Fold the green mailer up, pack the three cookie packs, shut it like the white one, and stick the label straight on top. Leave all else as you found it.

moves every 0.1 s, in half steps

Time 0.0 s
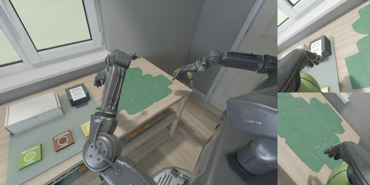C543 R569621405500600501421499562096t515488623i521606624m504606625r487607622l472604602e660573364 L464605369500600499579499438096t515512623i521394624m504394625r487393622l472396602e474590285

R499498497 L501498498
R499494497 L501494498
R501486498e500488500 L499486497e502488501
R501474498e501474498 L499474497e500476500
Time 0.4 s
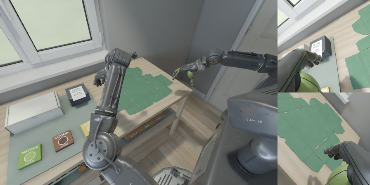C543 R569620405500600500421499562096t515488623i521606624m504606625r487607622l472604602e660572364 L464604369500600499579499438096t515512623i521394624m504394625r487393622l472396602e474589286

R499462497e500464500 L499462496e500464500
R499454497e500462500 L501454496e502458501
R501446498e500462500 L501448498e505454504
R501452498e500462500 L501454498e503456503
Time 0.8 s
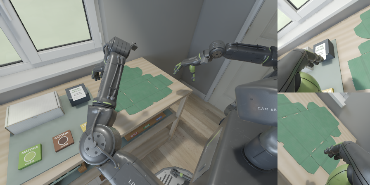C543 R569609405499600501421499562096t515488623i521606624m504606625r487607622l472604602e660563364 L464594369500600499579499438096t515512623i521394624m504394625r487393622l472396602e474580286

R499456497e500462500 L501458498e502458501
R499462497e500464500 L499462497e500464500
R501462498e502464501 L499462497e501464503
R501460498e502462501 L501460498e499462502
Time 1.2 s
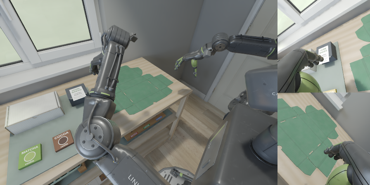C543 R569602405500600501421499562096t515488623i521606624m504606625r487607622l472604602e660555364 L464586369500600499579499438096t515512623i521394624m504394625r487393622l472396602e474572286

R501456496e500458500 L501456496e500458500
R499456496e500458500 L501456496e500458500
R499456496e500458500 L499456496e502458501
R501458498e500460500 L499458497e501460503
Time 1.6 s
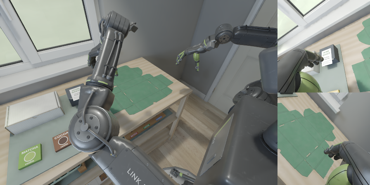C543 R569591405500600501421499562096t515488623i521606624m504606625r487607622l472604602e660546364 L464576369500600499579499438096t515512623i521394624m504394625r487393622l472396602e474563286

R501456498e500460500 L501456498e501458503
R501456498e500460500 L501456498e501458503
R501456496e500460500 L501456496e502458501
R501458496e500460500 L501458496e500460500
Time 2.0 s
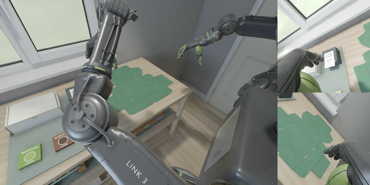C543 R569582405500600500421499562096t515488623i521606624m504606625r487607622l472604602e660537364 L464567369500600499579499438096t515512623i521394624m504394625r487393622l472396602e474554286

R499460496e500458500 L501460496e500460500
R499466497e499460502 L499466496e498464499
R499476497e499472502 L499478496e498476499
Re502488501
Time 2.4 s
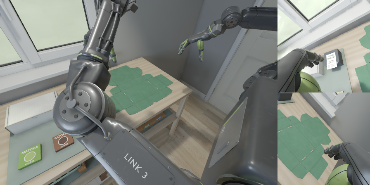C543 R569577405500600501421499562096t515488623i521606624m504606625r487607622l472604602e660529364 L464561369500600499579499438096t515512623i521394624m504394625r487393622l472396602e474546285

R501496496
hold
L501494496
hold
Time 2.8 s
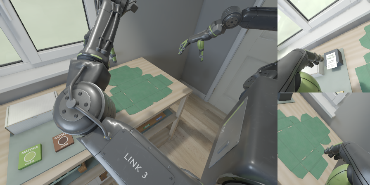C543 R569577405500600501421499562096t515488623i521606624m504606625r487607622l472604602e660529364 L464561369500600499579499438096t515512623i521394624m504394625r487393622l472396602e474546285

B500499499
B499493492
B497482479
B494470465
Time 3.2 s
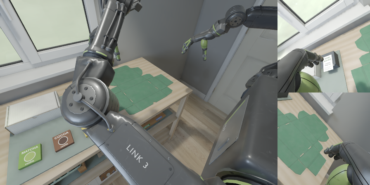C543 R574576406500600501423500564096t515488623i521606624m504606625r487607622l472604602e665529363 L467562373501600499577499436096t515512623i521394624m504394625r487393622l472396602e477546291

B492460454
B491454447
B490453446
B491457450
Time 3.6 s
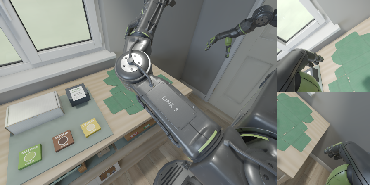C543 R611577419499600500434499575096t515488623i521606624m504606625r487607622l472604602e693529361 L501561402500600499566499425096t515512623i521394624m504394625r487393622l472396602e496546317

B493465459
B495476471
B497488485
hold
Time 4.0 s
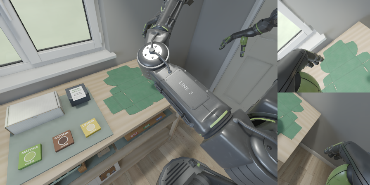C543 R634577421499600501441499581096t515488623i521606624m504606625r487607622l472604602e709528357 L522561415499600499559499419096t515512623i521394624m504394625r487393622l472396602e508546331

hold
hold
hold
hold
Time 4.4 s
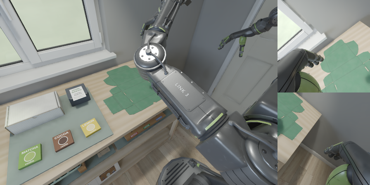C543 R632577421500600501441499581096t515488623i521606624m504606625r487607622l472604602e709528357 L520562414500600499560499420096t515512623i521394624m504394625r487393622l472396602e508546331

hold
hold
hold
hold
